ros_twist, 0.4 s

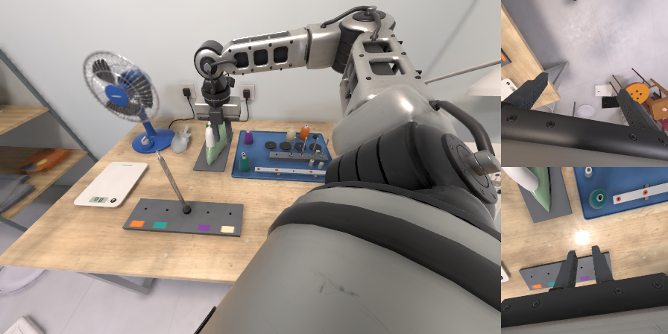R 425 -342 221, 4 -5 -100, -81 -58 0, 24. L 400 367 396, 0 0 -100, 0 100 0, 110. Base. Head -51 45. Camera 91 -63 521, 44 -55 -71, -78 -63 0

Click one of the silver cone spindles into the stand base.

right_twist: {linear: {x: -0.094, y: -0.221, z: -0.046}, angular: {x: -0.06, y: -0.03, z: 0.00}}
right_gripper: {position: 0.024}
left_twist: {linear: {x: 0.000, y: 0.000, z: 0.000}, angular: {x: 0.00, y: 0.00, z: 0.00}}
left_gripper: {position: 0.110}
cmd_vel: {linear: {x: 0.000, y: 0.000}, angular: {z: 0.000}}
head: {pan: 0.00, tilt: 0.00}
